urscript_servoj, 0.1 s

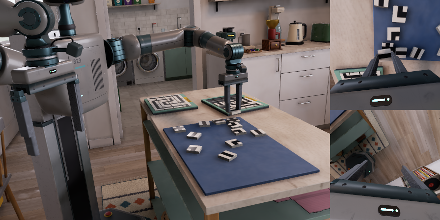R joints -7 114 17 123 -65 85 -143, 397 -450 259, 0 0 -100, 0 -100 0, 128. L joints 98 59 -106 100 -87 80 1, 579 401 69, 0 -1 -100, -62 -78 1, 47. Torso joints 658. Base. Camera 913 -889 509, -45 84 -31, 89 45 -7
servoj([-0.1186, 1.9874, 0.2899, 2.1462, -1.1345, 1.4807, -2.5023]) # right
rq_move(0) # right
servoj([1.7086, 1.0329, -1.8566, 1.7436, -1.5162, 1.3976, 0.0200]) # left
rq_move(162) # left
set_torso([0.658])
set_base([0.000, 0.000, 0.0000])

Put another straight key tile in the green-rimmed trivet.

servoj([-0.1200, 1.9876, 0.2896, 2.1468, -1.1358, 1.4796, -2.5018]) # right
servoj([1.7119, 1.1265, -1.8588, 1.6523, -1.5136, 1.4167, -0.1806]) # left
rq_move(181) # left
set_base([0.000, 0.000, 0.0004])
